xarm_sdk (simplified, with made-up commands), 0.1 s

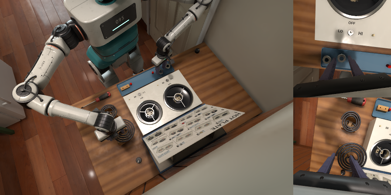R 486 -348 919, 0 -1 -100, 16 99 -1, 58. L 318 133 817, 0 0 -100, 3 -100 0, 48. Base. Camera 713 -324 1809, -29 24 -93, 67 75 -1
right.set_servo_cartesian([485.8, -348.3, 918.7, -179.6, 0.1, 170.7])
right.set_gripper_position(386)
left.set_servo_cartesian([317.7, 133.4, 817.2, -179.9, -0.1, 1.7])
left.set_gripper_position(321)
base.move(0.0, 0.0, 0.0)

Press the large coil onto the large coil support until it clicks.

right.set_servo_cartesian([491.8, -302.0, 930.7, -179.8, 0.2, 170.1])
right.set_gripper_position(319)
left.set_servo_cartesian([317.8, 133.9, 817.2, -179.9, -0.1, 1.7])
